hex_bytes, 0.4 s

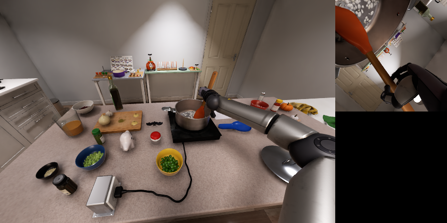R 238 285 597, 65 18 74, -75 0 66, 7, tips 16 25 91, 15 52 91, 5 38 53, -8 37 47. Base. Head -6 35. Camera 1465, 0 58 81, 100 0 0

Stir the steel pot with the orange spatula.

7BBA50997800800800FFF800800800800800800800800800800800800800800800800800
